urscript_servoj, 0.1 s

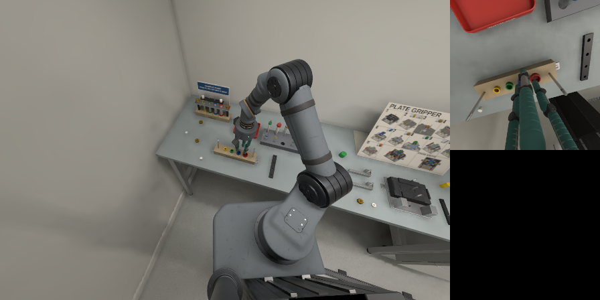R joints 46 -72 46 108 -5 29 10, 497 52 66, 0 2 -100, 9 -100 -2, 34. Torso joints 855. Camera 9 166 825, 54 -3 -84, -5 -100 0
servoj([0.8039, -1.2523, 0.8066, 1.8854, -0.0829, 0.5088, 0.1826])
rq_move(187)
set_torso([0.855])

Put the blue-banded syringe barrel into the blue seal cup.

servoj([0.8223, -1.1595, 0.7877, 1.8466, -0.1232, 0.5820, 0.0541])
